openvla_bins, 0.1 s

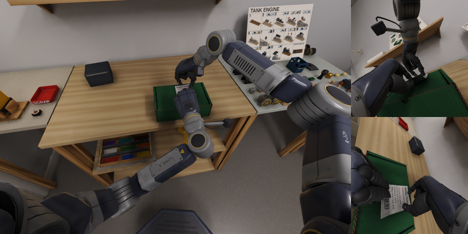R 44 -144 636, 8 52 85, -90 -34 29, 17, tips 15 24 125, 16 69 125, 6 43 74, -10 40 66, -21 39 60. L 45 -85 584, -8 -27 96, 24 93 28, 0, tips 15 -43 123, 16 -53 125, 7 -45 63, -10 -42 56, -22 -42 51. Base. Camera 1315, 0 -64 -77

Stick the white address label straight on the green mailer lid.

127 132 133 128 128 128 45 128 128 128 128 128 128 128 128 128 128 128 128 128 128 128 128 128 127 128 128 128 0 128 128 128 128 128 128 128 128 128 128 128 128 128 128 128 128 128 128
